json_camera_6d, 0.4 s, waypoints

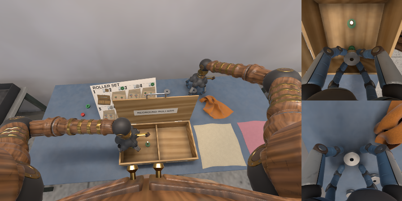R 364 -89 1106, 0 51 86, -66 65 -39, 76, tips 0 -47 179, 48 0 179, 0 48 179, -48 0 179. L -126 260 808, 0 52 86, 75 57 -34, 47, tips 0 33 178, 34 0 179, 0 -33 179, -33 1 179. Base. Camera 924, 0 -52 -86
{"right": {"position": [0.364, -0.089, 1.106], "rotation": [0.753, 0.565, -0.338, -0.658, 0.645, -0.387], "gripper": 0.076, "thumb": [0.000, -0.047, 0.179], "index": [0.048, 0.000, 0.179], "middle": [0.000, 0.048, 0.179], "ring": [-0.048, 0.000, 0.179]}, "left": {"position": [-0.126, 0.260, 0.808], "rotation": [0.661, -0.642, 0.388, 0.750, 0.566, -0.341], "gripper": 0.047, "thumb": [0.000, 0.033, 0.178], "index": [0.034, 0.000, 0.179], "middle": [0.000, -0.033, 0.179], "ring": [-0.033, 0.001, 0.179]}, "base": [0.000, 0.000, 0.000]}

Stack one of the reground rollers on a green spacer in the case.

{"right": {"position": [0.364, -0.089, 1.106], "rotation": [0.753, 0.564, -0.339, -0.658, 0.646, -0.386], "gripper": 0.076, "thumb": [0.000, -0.048, 0.179], "index": [0.048, 0.000, 0.179], "middle": [0.000, 0.048, 0.179], "ring": [-0.048, 0.000, 0.179]}, "left": {"position": [-0.126, 0.263, 0.813], "rotation": [0.661, -0.643, 0.387, 0.750, 0.566, -0.341], "gripper": 0.033, "thumb": [0.000, 0.020, 0.172], "index": [0.014, 0.003, 0.171], "middle": [0.000, -0.018, 0.172], "ring": [-0.012, 0.003, 0.170]}, "base": [0.000, 0.000, 0.000]}
